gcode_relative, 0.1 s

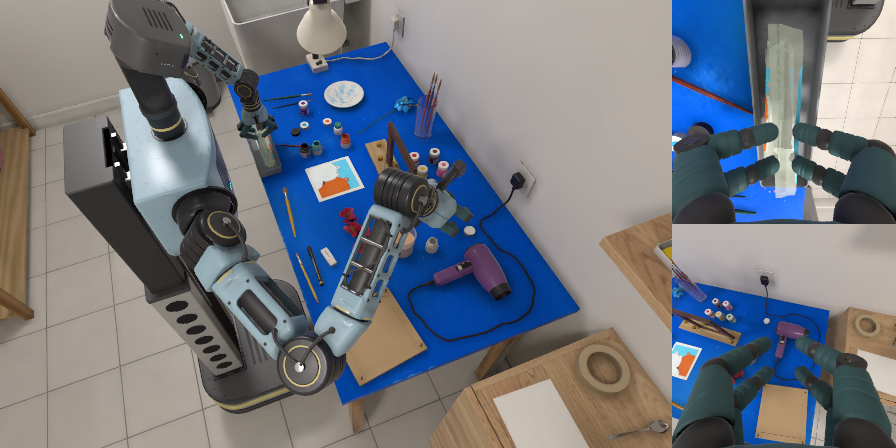R 519 -298 442, 62 17 -77, 26 -96 -1, 24, tips 19 -20 131, 19 20 131, -19 20 131, -19 -20 131. L 250 443 58, 0 0 -100, -100 1 0, 11, tips 19 15 108, 19 -12 108, -19 -12 108, -19 15 108. Base. Camera 161 -730 1185, 15 54 -83, 94 -34 -5

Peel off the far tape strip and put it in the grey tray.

T1 G91 G1 X0.0 Y0.0 Z0.0 A0.0 B0.0 C0.0 S23.8
T2 G91 G1 X0.0 Y0.0 Z0.0 A0.0 B0.0 C0.0 S9.3
